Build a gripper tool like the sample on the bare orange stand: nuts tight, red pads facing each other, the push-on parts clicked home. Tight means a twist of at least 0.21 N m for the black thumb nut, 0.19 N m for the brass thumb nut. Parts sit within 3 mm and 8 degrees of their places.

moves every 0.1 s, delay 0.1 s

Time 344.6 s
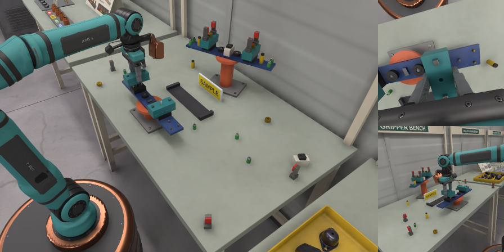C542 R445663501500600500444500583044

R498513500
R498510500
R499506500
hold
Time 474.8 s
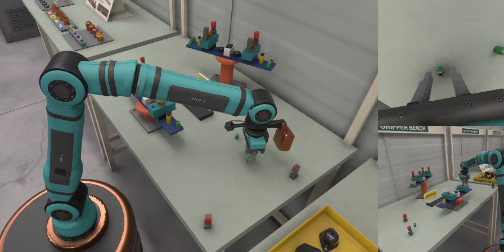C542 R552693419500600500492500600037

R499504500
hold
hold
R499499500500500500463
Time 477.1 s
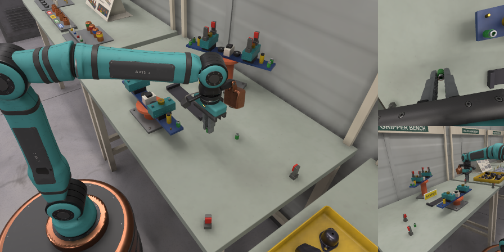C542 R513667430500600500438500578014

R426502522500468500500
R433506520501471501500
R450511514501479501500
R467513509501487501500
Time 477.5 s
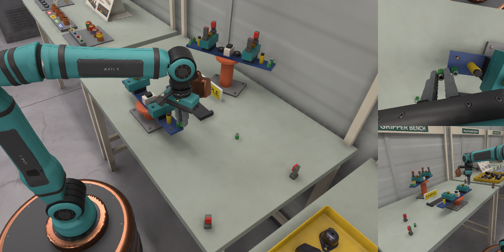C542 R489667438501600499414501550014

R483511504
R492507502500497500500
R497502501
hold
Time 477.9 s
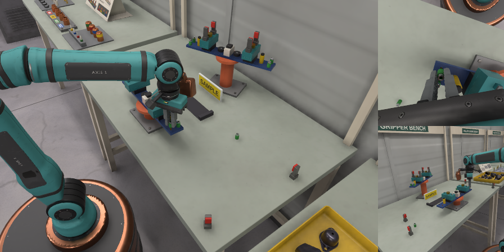C542 R483671439500600500410500544014

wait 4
R499500499
hold
hold
R499502499
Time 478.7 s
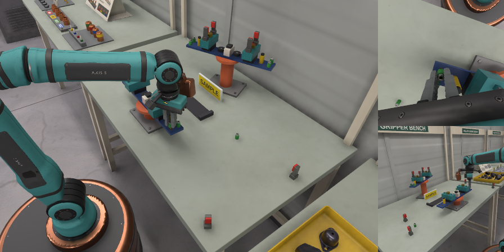C542 R483671439500600500410500543014

R499504500
R499507500
R499509500
R499510500
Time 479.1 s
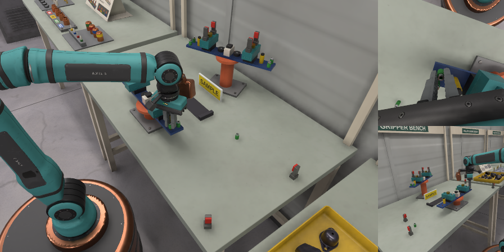C542 R483672439500600500410500543014

R499510500
R499510500
R500511500
hold
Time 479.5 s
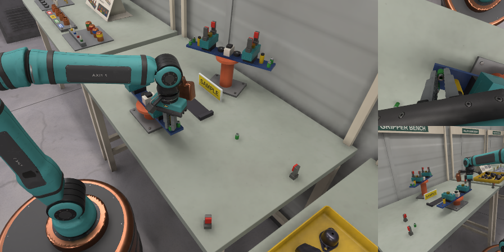C542 R483674439501600500410501543014

hold
R499506500
R499502500
R499499500
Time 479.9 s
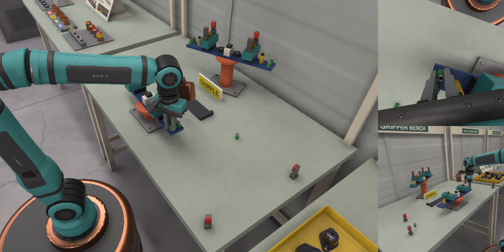C542 R483675439500600500410500543014

R499496500
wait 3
R499495500500500500510
R499495500500500500508
hold
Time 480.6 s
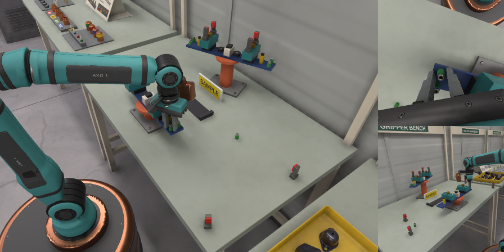C542 R483674439500600500410500543024

hold
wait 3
R499493499
R500485499
R507478501
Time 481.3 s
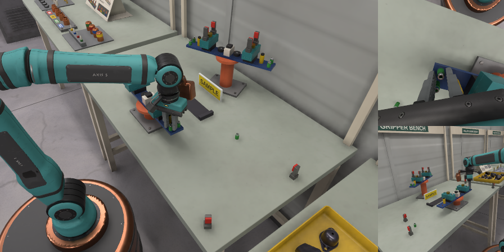C542 R483673439500600500410500543022

R516476502500500500515
R534480505
R550485507
R563492510
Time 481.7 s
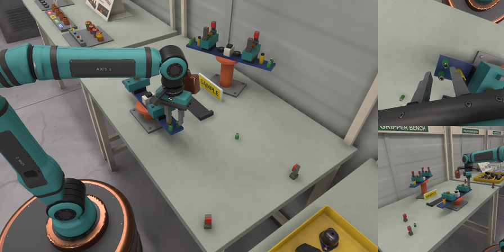C542 R488667440500600500410500543037

R569497511
R571502511
R572506511
R572511510
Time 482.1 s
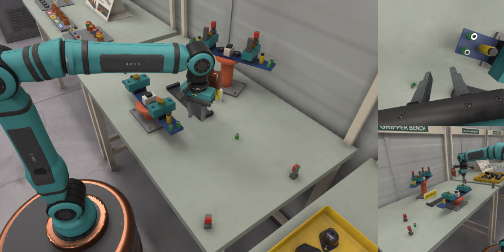C542 R509666443499600500410500543037

R571515510
R569521510
R565528510
R557537509
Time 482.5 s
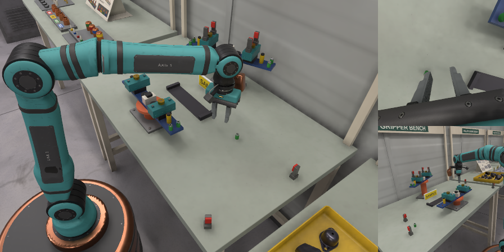C542 R530671446499600500410499543037

R547543508
R532541505
R519533503
R508521501
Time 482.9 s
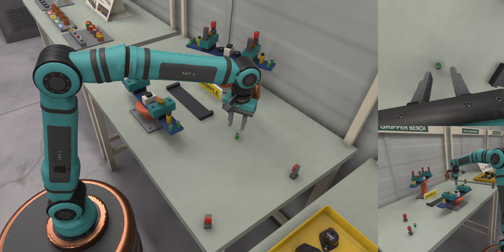C542 R544683449499600500410499543037

R502510501
hold
hold
hold
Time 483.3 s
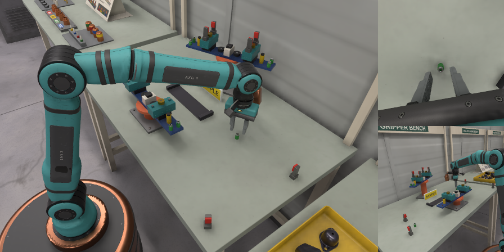C542 R546687449500600500410500543037

hold
R499506499
R499513499
R499520499
R499522499
R499517500
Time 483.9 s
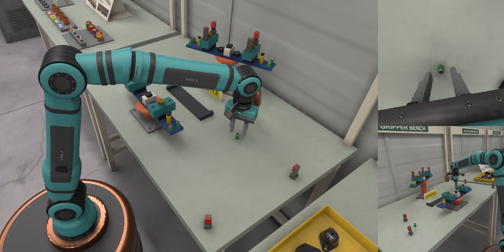C542 R546690449500600500410500543037

hold
R499504500
hold
hold
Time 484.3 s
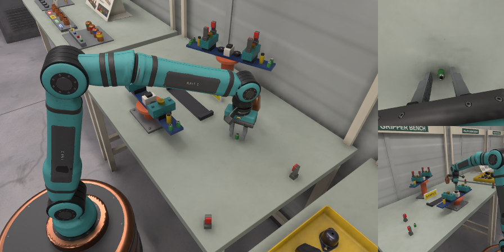C542 R546695449500600500410500543037

R499499500500500500463
hold
hold
hold
